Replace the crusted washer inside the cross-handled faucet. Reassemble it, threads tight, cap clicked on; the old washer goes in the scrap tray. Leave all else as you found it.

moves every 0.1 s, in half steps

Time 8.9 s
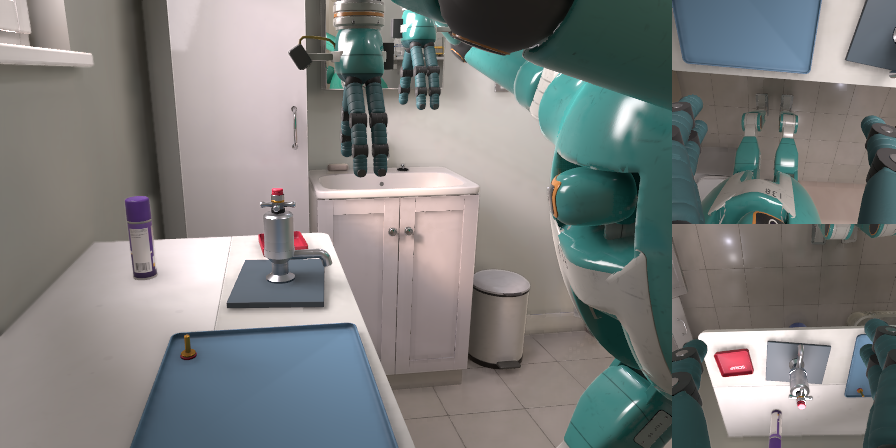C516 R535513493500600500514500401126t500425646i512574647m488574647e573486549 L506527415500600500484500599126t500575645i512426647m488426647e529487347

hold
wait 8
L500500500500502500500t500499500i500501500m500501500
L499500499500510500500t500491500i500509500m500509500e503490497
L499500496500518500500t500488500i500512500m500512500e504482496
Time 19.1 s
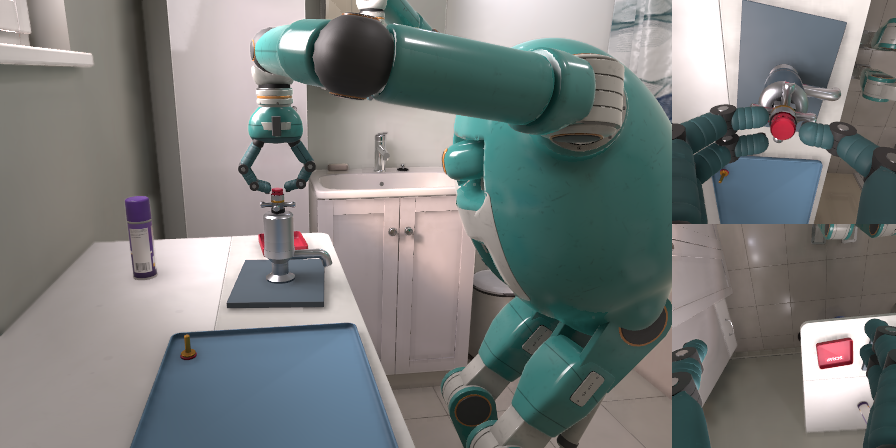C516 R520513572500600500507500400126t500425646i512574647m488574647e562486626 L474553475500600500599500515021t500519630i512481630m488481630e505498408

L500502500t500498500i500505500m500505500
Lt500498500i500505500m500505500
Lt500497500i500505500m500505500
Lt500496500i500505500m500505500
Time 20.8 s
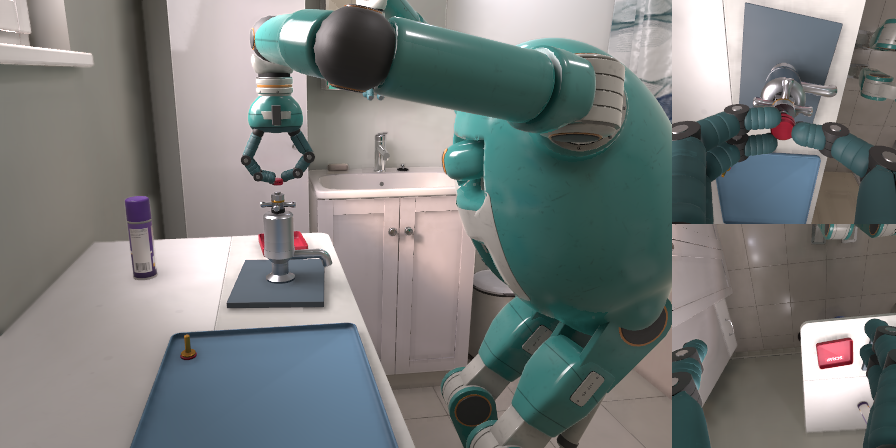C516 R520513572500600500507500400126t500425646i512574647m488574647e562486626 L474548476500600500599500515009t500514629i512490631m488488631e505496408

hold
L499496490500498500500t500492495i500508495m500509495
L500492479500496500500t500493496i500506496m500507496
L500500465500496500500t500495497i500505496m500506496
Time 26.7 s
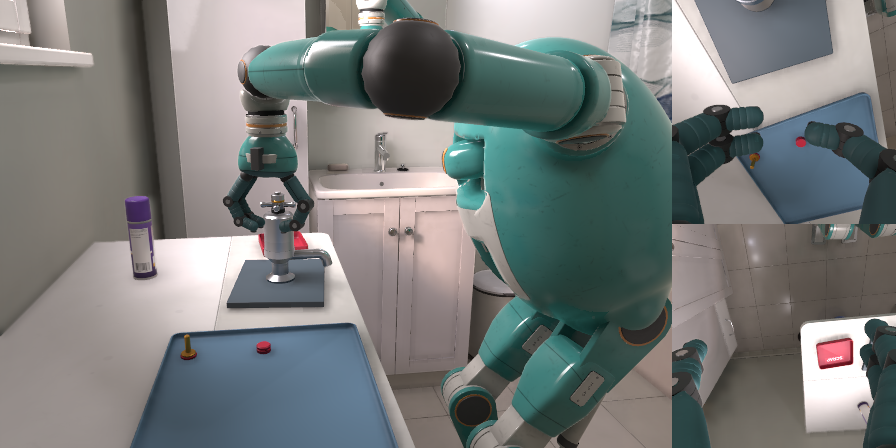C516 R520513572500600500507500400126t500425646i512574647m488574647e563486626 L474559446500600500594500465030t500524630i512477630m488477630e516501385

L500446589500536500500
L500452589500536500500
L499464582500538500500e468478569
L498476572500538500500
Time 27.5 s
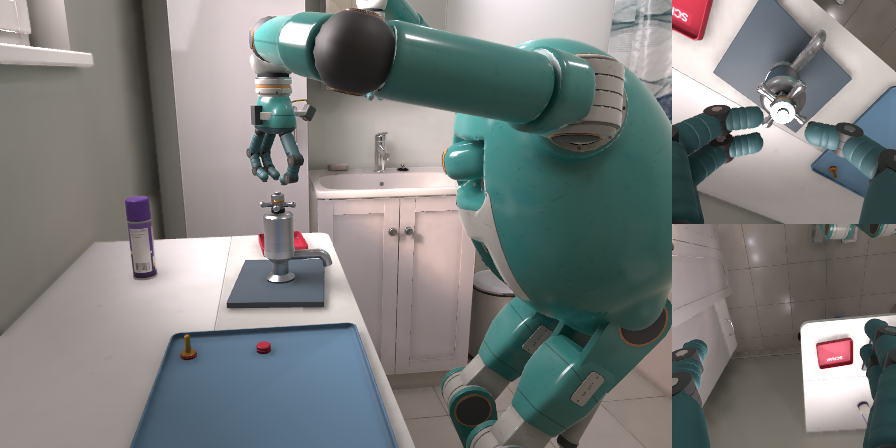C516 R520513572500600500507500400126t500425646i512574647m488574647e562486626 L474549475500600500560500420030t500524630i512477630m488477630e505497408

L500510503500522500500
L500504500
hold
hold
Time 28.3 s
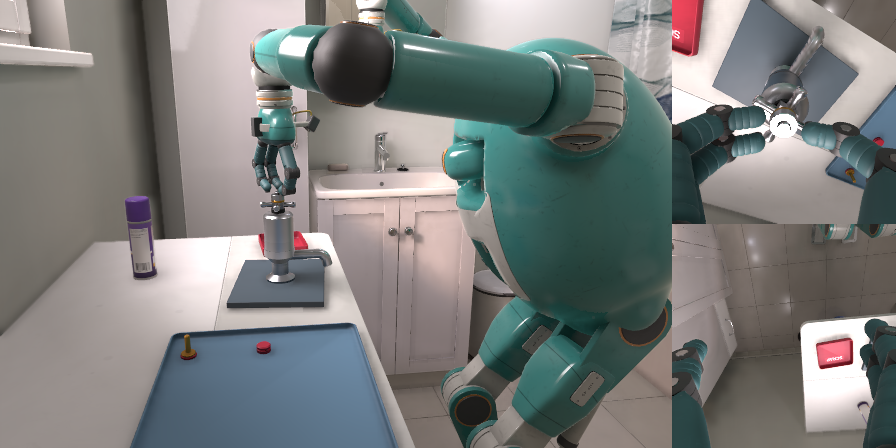C516 R520513572500600500507500400126t500425646i512574647m488574647e562486626 L474554475500600500551500414024t500521630i512480631m488479631e505500407

L500508500t500497500i500505500m500506500
Lt500498500i500505500m500506500
Lt500498500i500505500m500505500
Lt500502500i500505500m500506500
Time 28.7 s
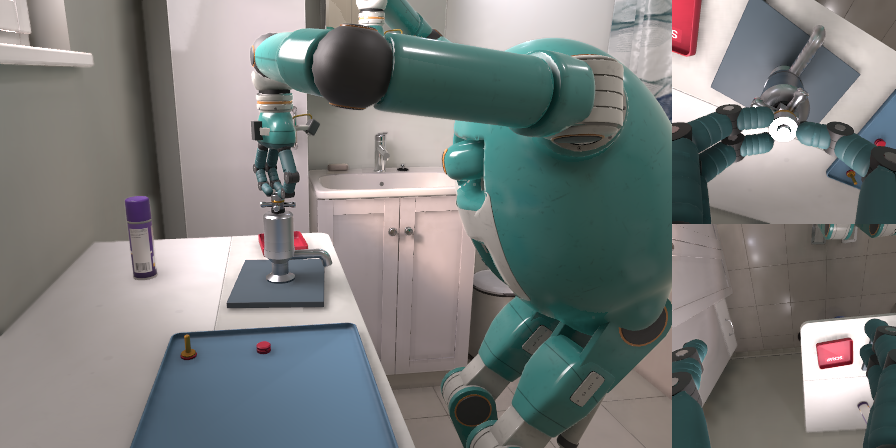C516 R520513572500600500507500400126t500425646i512574647m488574647e562486626 L474555475500600500551500414016t500518630i512485631m488485631e505501407

Li500505500m500501500
L500502500i500505500
L501508499t500499499i500501499m500502498
L501516499t500491496i500505496m500507496
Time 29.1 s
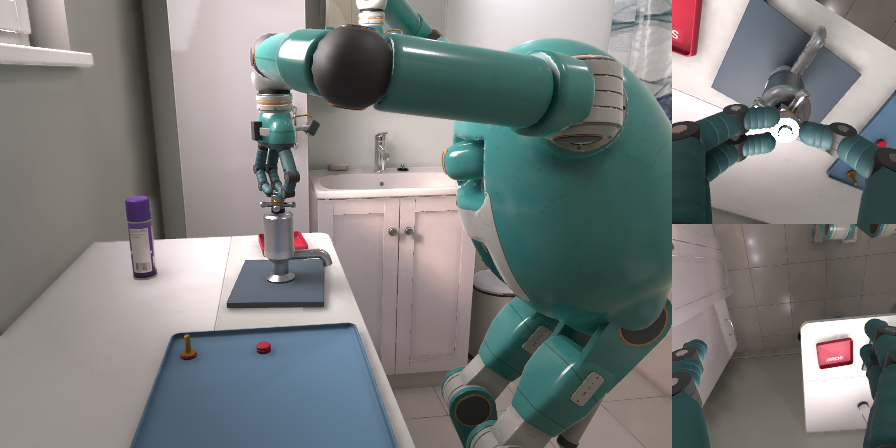C516 R520513572500600500507500400126t500425646i512574647m488574647e562486626 L474555476500600500551500414015t500520630i512489631m488486631e505501407

L500522497t500485491i500510493m500513493
L500526497t500481489i500514492m500516491
L500526497
L500526497499500499500
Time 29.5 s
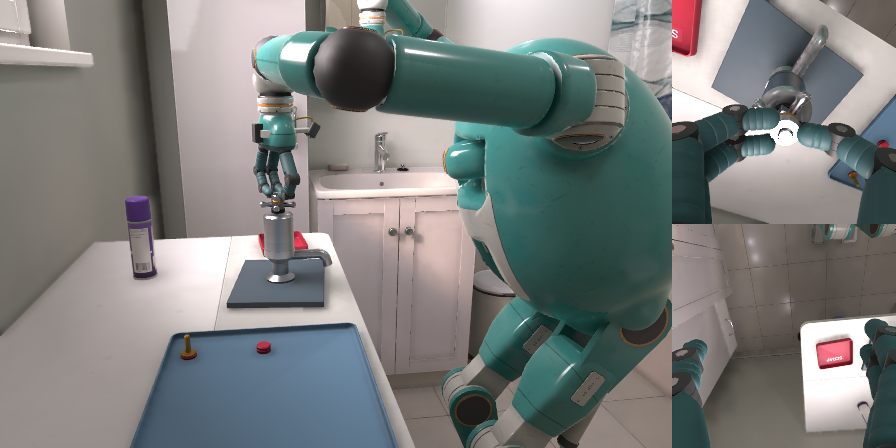C516 R521513572500600500507500400126t500425646i512574647m488574647e563486626 L474556476499600501551501414014t500518628i512489629m488486630e505502407

hold
hold
L500524497499454499500
L500522497500408497500
L500522497500390497500e500498500
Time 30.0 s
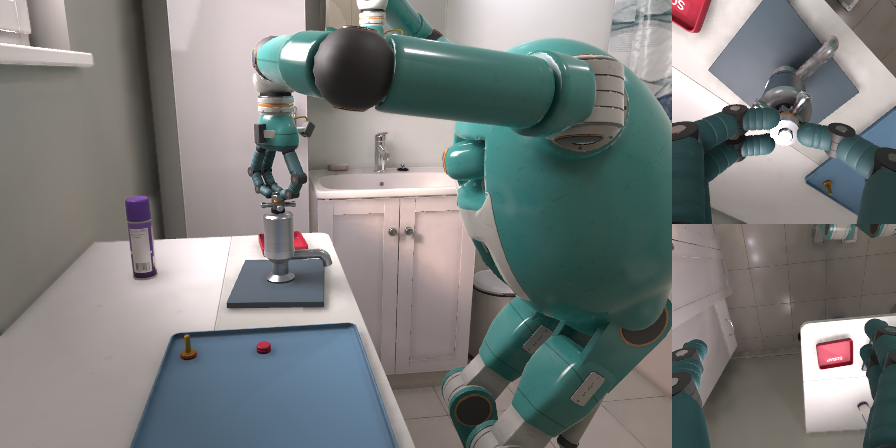C516 R521513572500600500507500400126t500425646i512574647m488574647e562486626 L474556476499600501569501428014t500518628i512489629m488486630e505502407

L500520497500386497500e500492503
L501518499500388497500
L501518499500386497500
L503516497500386497500
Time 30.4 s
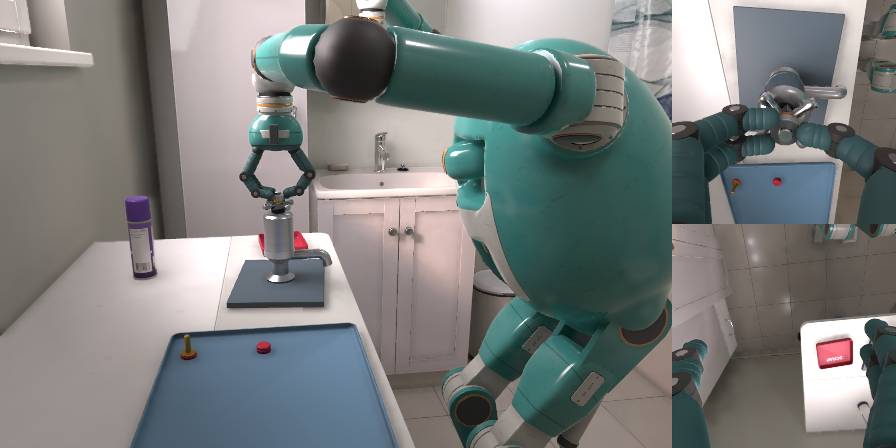C516 R520513572500600500507500400126t500425646i512574647m488574647e562486626 L474556476499600501599501514014t500518628i512489629m488486630e505499407

L504516499500388497500
L504514499499390496500
L504512499499388496500
L504512502499388499500e501490501
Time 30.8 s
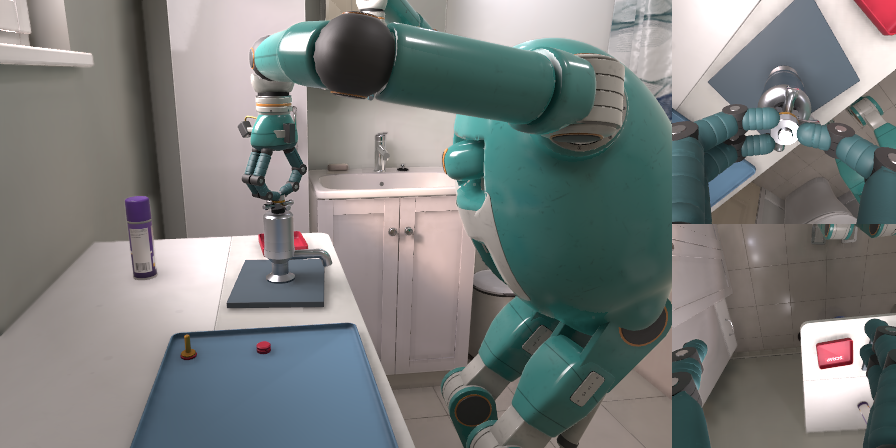C516 R520513572500600500507500400126t500425646i512574647m488574647e562486626 L474556475500600500556500583014t500518629i512489629m488486630e505498407

L504510502499388499500e503486500
L504510502500388497500
L504508502501388499500
L504506502500388500500
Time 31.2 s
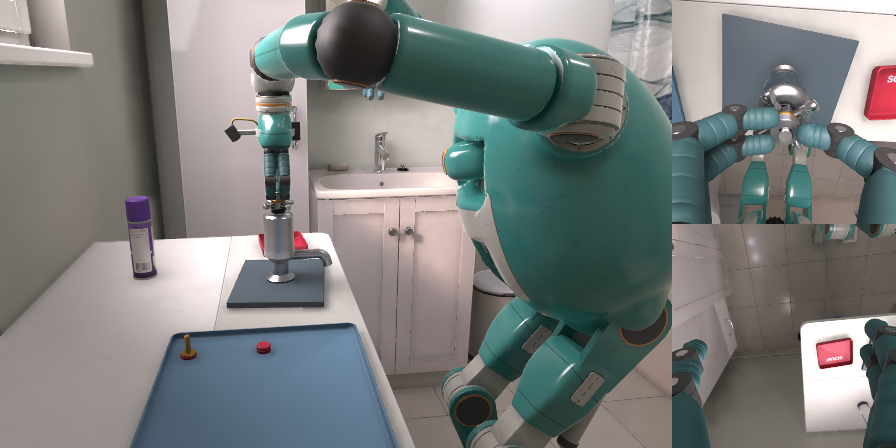C516 R520513572500600500507500400126t500425646i512574647m488574647e562486626 L474555475500600500476500597014t500518629i512489630m488486630e506495407

L503506503499388499500
L503504503500388497500
L503504503501388499500e501488504
L503502503500388500500
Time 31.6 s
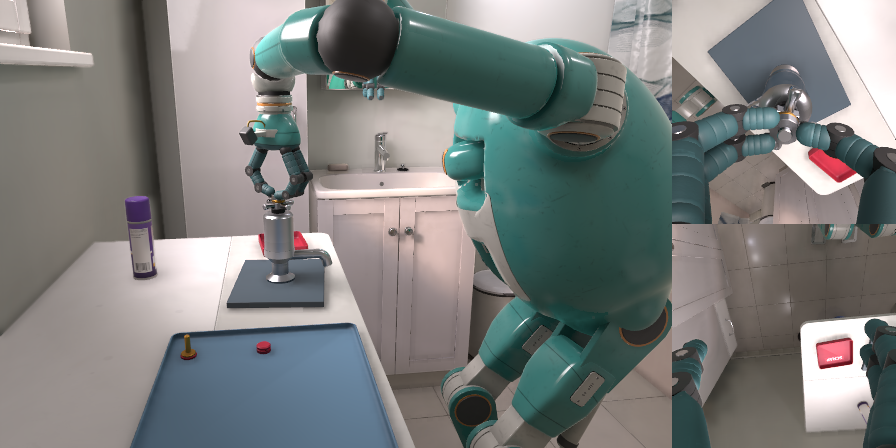C516 R520513572500600500507500400126t500425646i512574647m488574647e562486626 L474555475500600500412500547014t500518629i512489630m488486631e506492408

L501502504500388500500
L500500503500390500500
L500498503500390500500e504480504
L500498503501388499500
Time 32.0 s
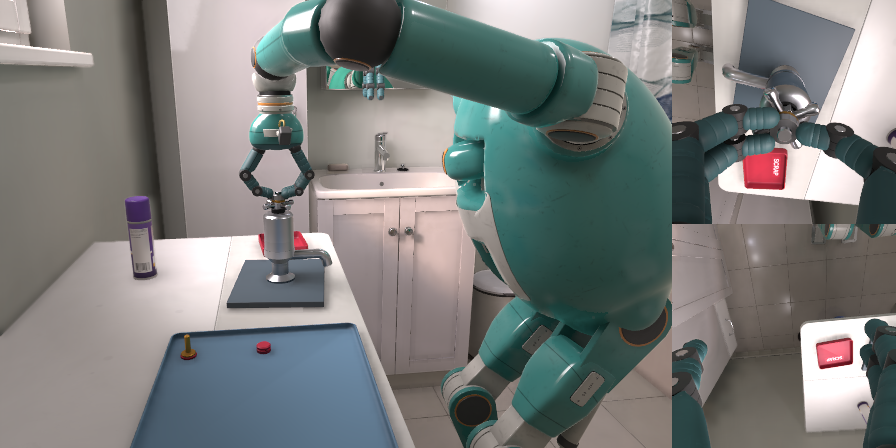C516 R520513572500600500507500400126t500425646i512574647m488574647e562486626 L474555475500600500403500476013t500518629i512488630m488486631e507489409

L499496501500388500500
L499496501500388500500
L499496501500392500500t500486491i500511493m500514492
L499496501500400500500t500495497i500504498m500505498
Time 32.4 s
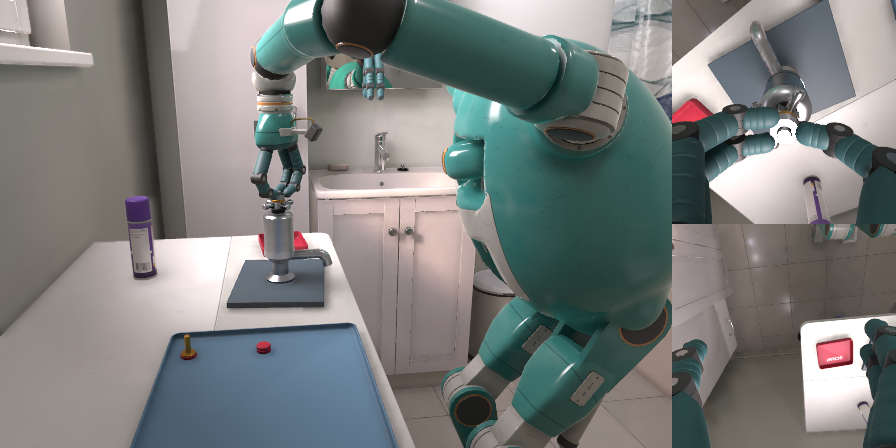C516 R520513572500600500507500400126t500425646i512574647m488574647e563486626 L474555475500600500463500407013t500517630i512488631m488486631e508486409

L500496500500416500500t500501500i500499500m500499500e504482507
L500496500500442500500t500503500i500498500m500498500
L500498500500474500500t500504500i500496500m500496500
L500500500500532500500t500505500i500495500m500495500
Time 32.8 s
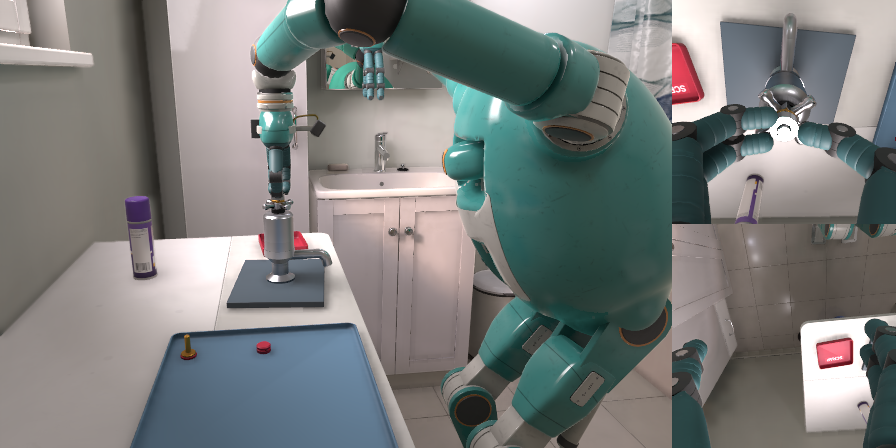C516 R520513572500600500507500400126t500425646i512574647m488574647e562486626 L474554475500600500506500400017t500520629i512487631m488484632e508483410

L500502500500584500500t500504500i500492500m500494500
L500502500500606500500m500495499
L499502499500608500500t500501500m500497499
L500500500500610500500e497510497
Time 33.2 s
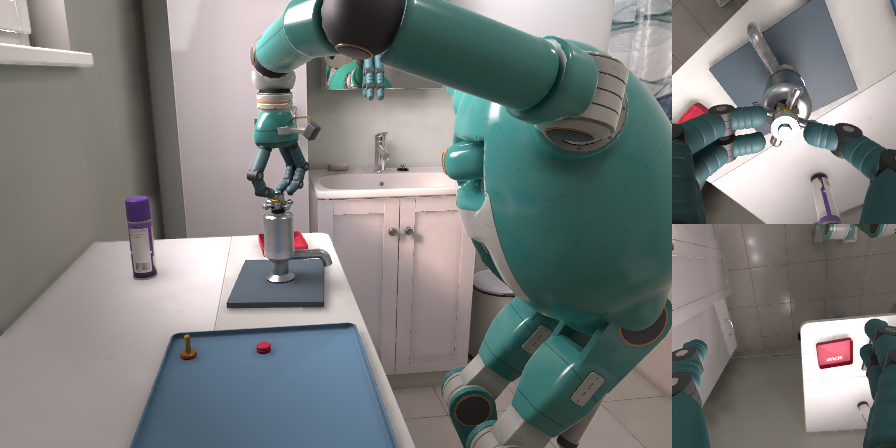C516 R520513572500600500507500400126t500425646i512574647m488574647e562486626 L474554476500600500447500415027t500523629i512480631m488479631e507487409

L500500500500612500500
L500500500500610500500
L500502500500610500500
L500500500501610501500
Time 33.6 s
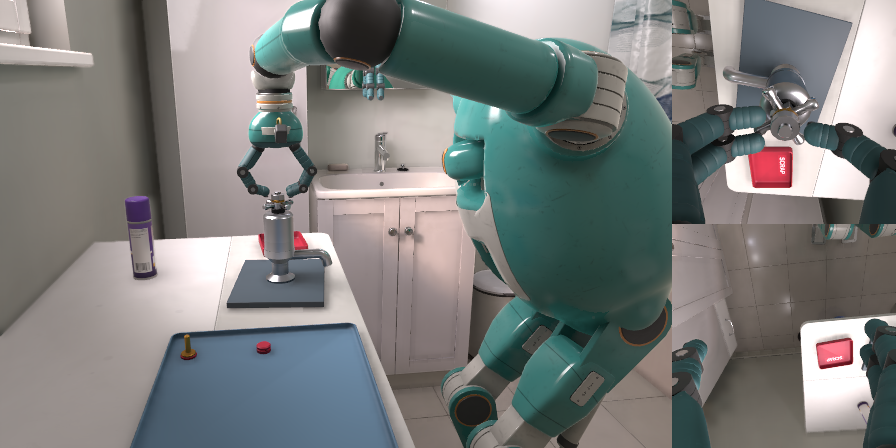C516 R520513572500600500507500400126t500425646i512574647m488574647e563486626 L474554475500600500400500493028t500524629i512479631m488478631e507490408

L500500500501610501500
L500500500500610500500e499508499
L500502500499610501500
L500500500499610501500
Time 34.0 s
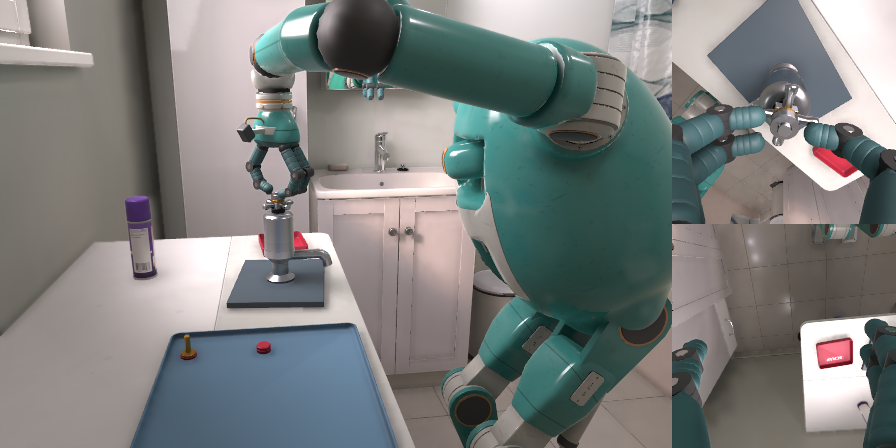C516 R520513572500600500507500400126t500425646i512574647m488574647e563486626 L474554475500600500428500569028t500524629i512479631m488478631e506493408

L500500500500610500500
L500500500500612500500
L500502500500612500500
L501500501500610500500e500504497
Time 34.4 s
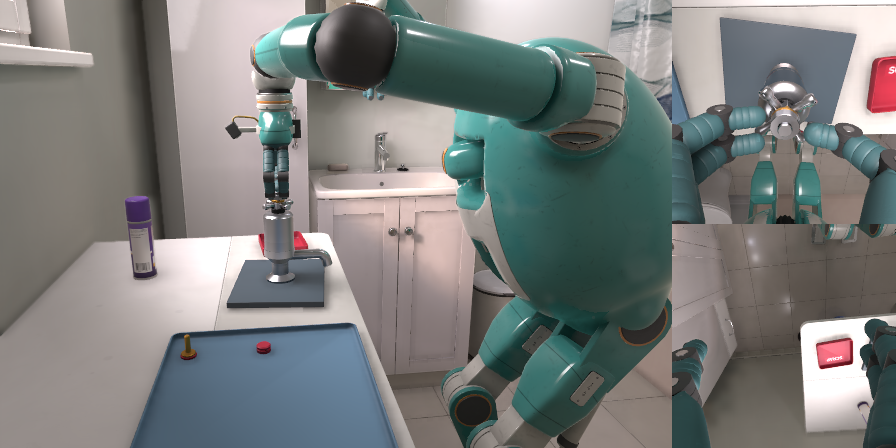C516 R520513572500600500507500400126t500425646i512574647m488574647e563486626 L474554475500600500503500600028t500524629i512479631m488478631e506496408

L500500500501610501500
L500500500500610500500
L500500500500610500500
L500500500500612500500
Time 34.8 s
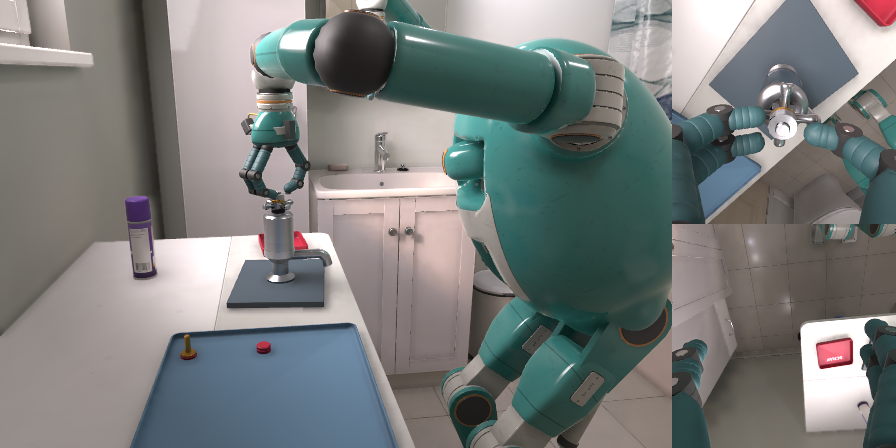C516 R520513572500600500507500400126t500425646i512574647m488574647e562486626 L474554475500600500576500565028t500524629i512479631m488478631e505498408

L500500500500610500500
L500500500500610500500e500502500
L499500499500610500500
L499500499501610501500
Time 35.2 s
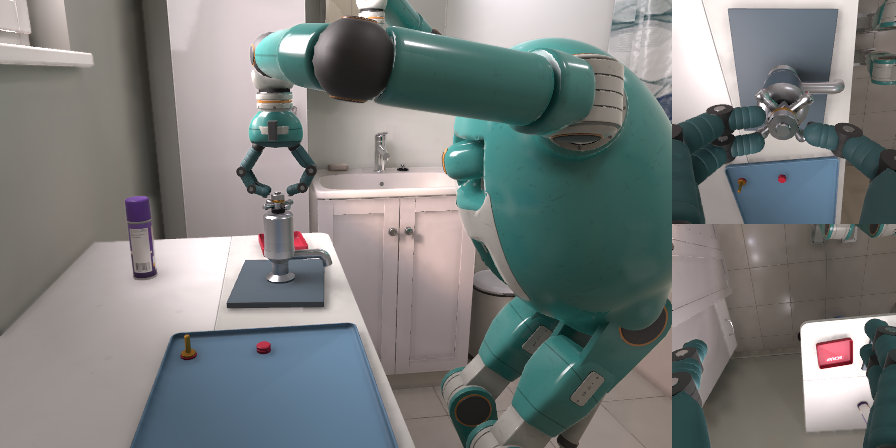C516 R520513572500600500507500400126t500425646i512574647m488574647e563486626 L474554475500600500599500487028t500524629i512479631m488478631e505499408

L500502497500608500500
L499500499499598501500
L500500500500586500500t500494500i500505500m500504500
L501500501500560500500t500493500m500505500
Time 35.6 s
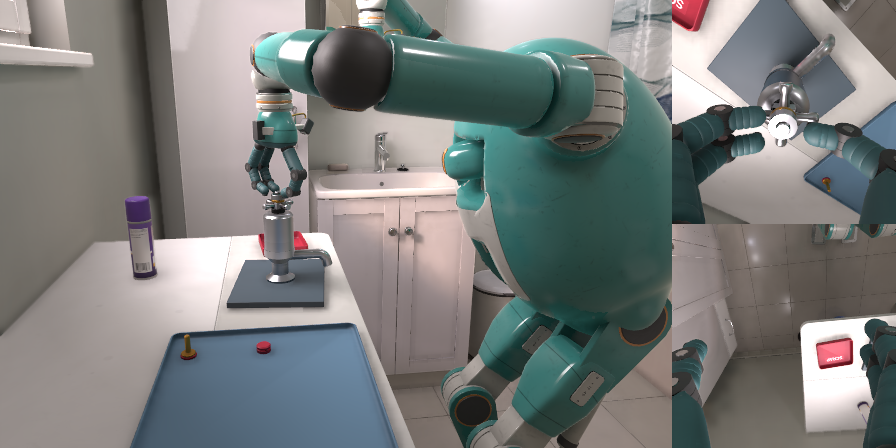C516 R520513572500600500507500400126t500425646i512574647m488574647e563486626 L474554475500600500564500423027t500522629i512479631m488478631e505502407

L500500500500532500500i500506500m500505500
L500500500500514500500t500497500i500506500m500505500
Lt500498500i500506500m500505500
Lt500498500i500501499m500505500
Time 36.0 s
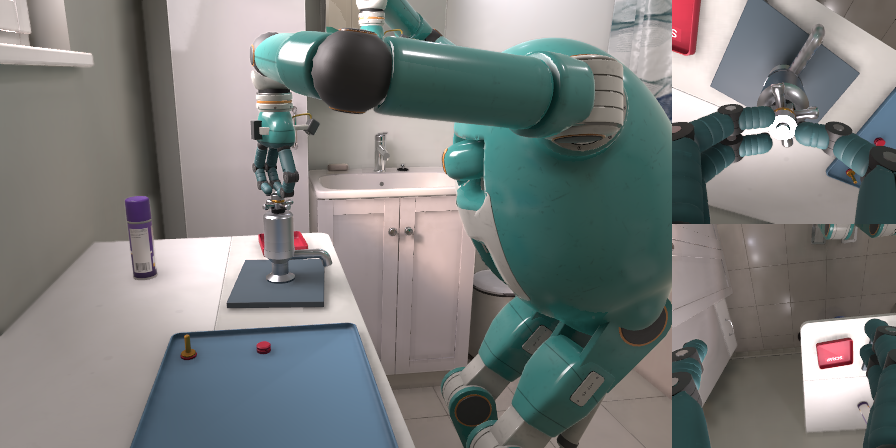C516 R520513572500600500507500400126t500425646i512574647m488574647e563486626 L474554475500600500551500414015t500517630i512486632m488485631e505502407

L500500500500500500500t500502500i500500499m500505500
Lt500498498i500505497m500503498
Lt500492495i500509496m500507496
Lt500486492i500513493m500511493
Lt500487492i500512494m500510494
L501502499t500487492i500513494m500511494
L500516500
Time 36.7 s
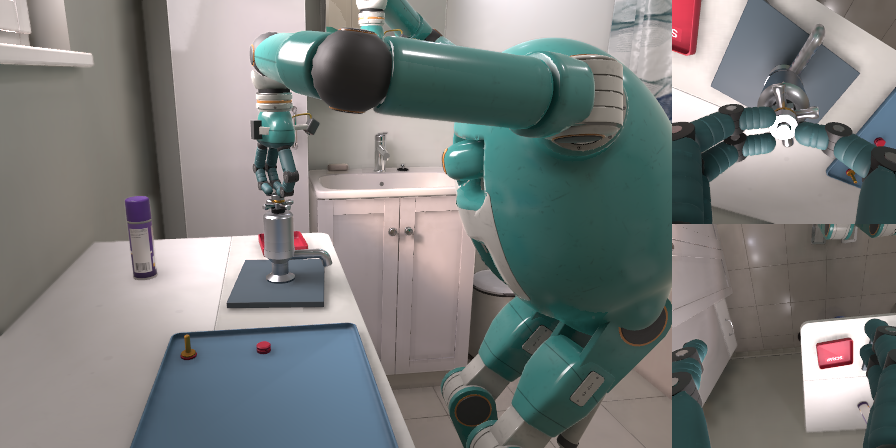C516 R520513572500600500507500400126t500425646i512574647m488574647e563486626 L474554475500600500551500414014t500517629i512486631m488486631e505502407

L500528500t500486491i500514493m500512493
L501530499t500484490i500515492m500513492
Lt500482490i500516492m500514492
Lt500481490i500517492m500515492
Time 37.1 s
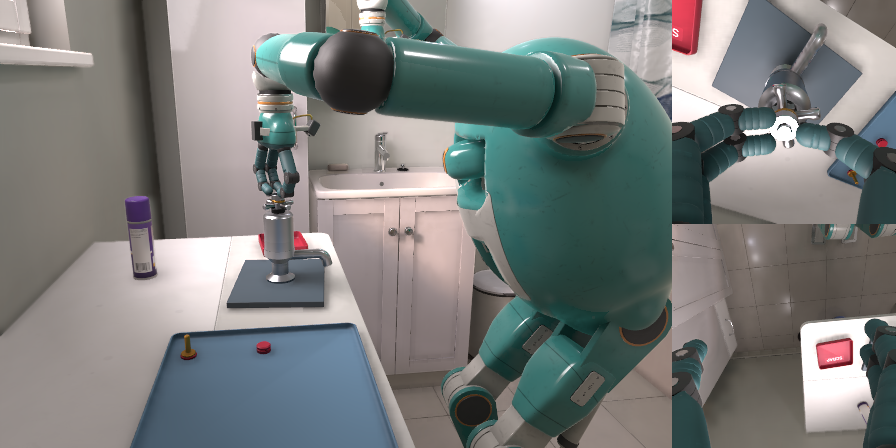C516 R521513572500600500507500400126t500425646i512574647m488574647e563486626 L474555475499600501551501414014t500517628i512486630m488487630e505502407

hold
L501528499499492499500
L501528499499454499500e499506501
L500526497500412497500
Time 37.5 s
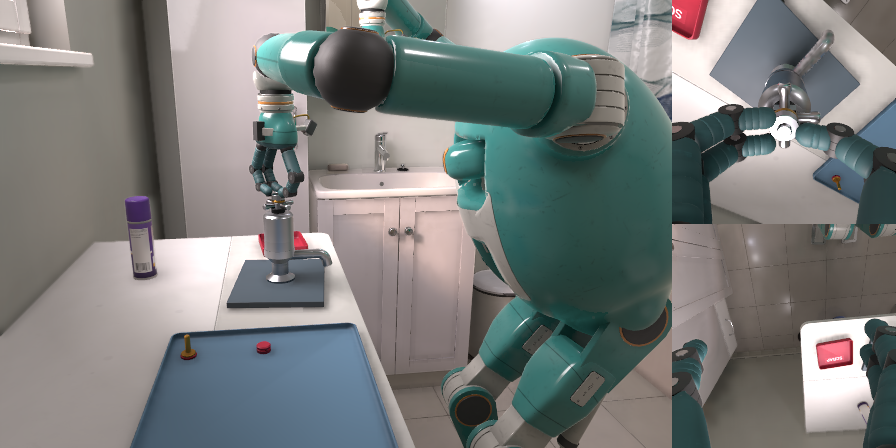C516 R521513572500600500507500400126t500425646i512574647m488574647e563486626 L474555475499600500570501428014t500517628i512486630m488487630e505502407

L500526497500392497500
L501524499500388497500
L501524499500388497500e500498500
L501522499500388497500
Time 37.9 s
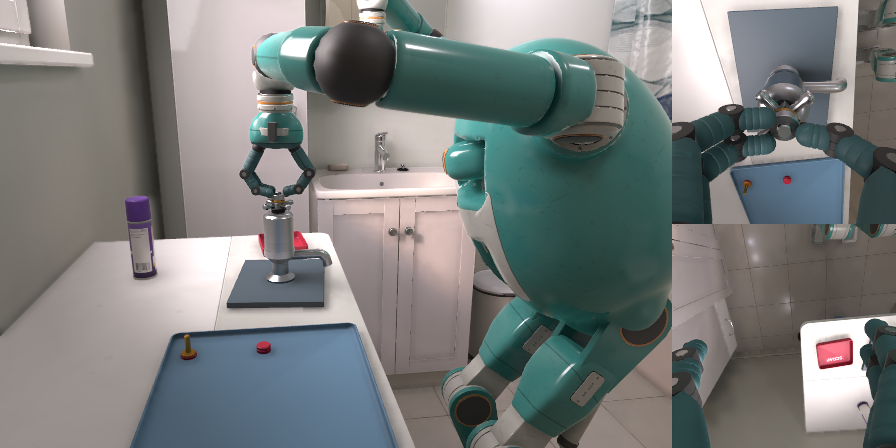C516 R520513572500600500507500400126t500425646i512574647m488574647e562486626 L474555475499600501600501503014t500517628i512486630m488487630e505500407

L501522499500388497500
L500520500500388497500
L500520500500388497500
L500518500500388497500
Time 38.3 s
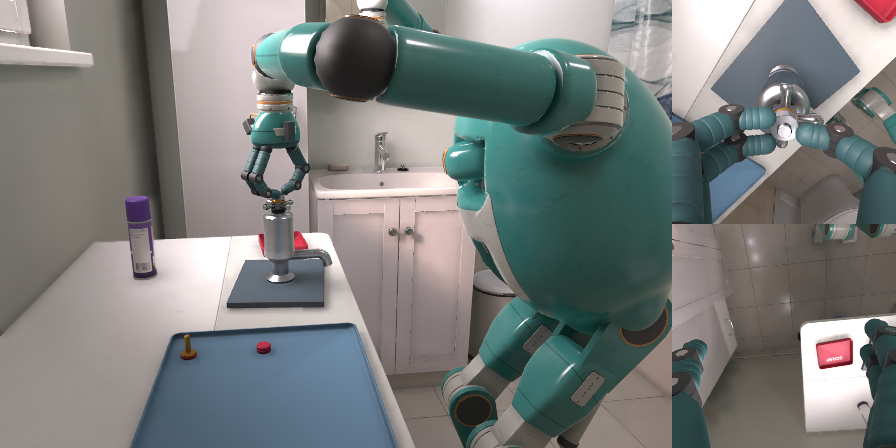C516 R520513572500600500507500400126t500425646i512574647m488574647e562486626 L474555475499600501565500576014t500517628i512486630m488487630e505499407

L500516500500388497500e500494503
L500516500500386497500e501490501
L499514499499388499500
L499514499499388499500
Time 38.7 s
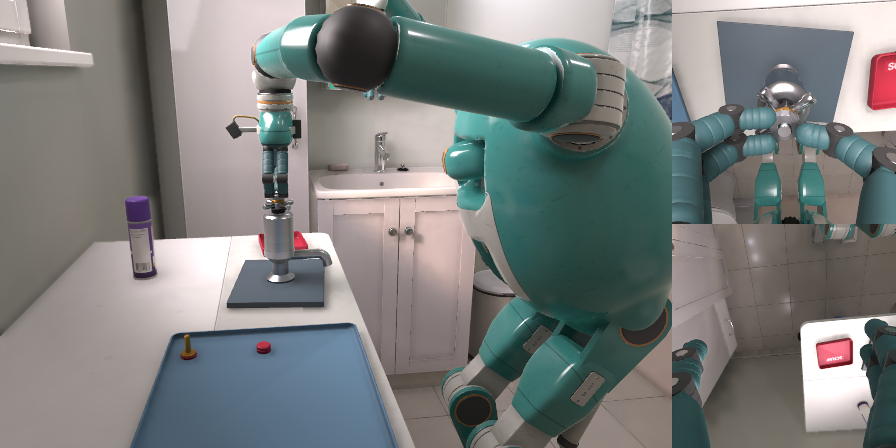C516 R520513572500600500507500400126t500425646i512574647m488574647e562486626 L474555475499600500486500599014t500517629i512486630m488487630e506496407

L499512499500388497500
L499512499500388497500
L499510499499388499500
L499510499499388499500
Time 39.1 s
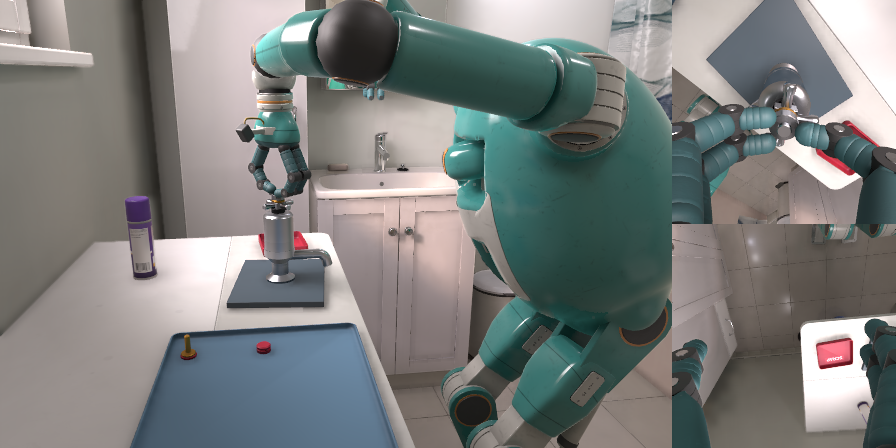C516 R520513572500600500507500400126t500425646i512574647m488574647e562486626 L474554475500600500417500556014t500517629i512486630m488487631e506494408

L500508497499386499500e503484503
L500508497499386499500
L500506497500388500500
L500506497501388499500
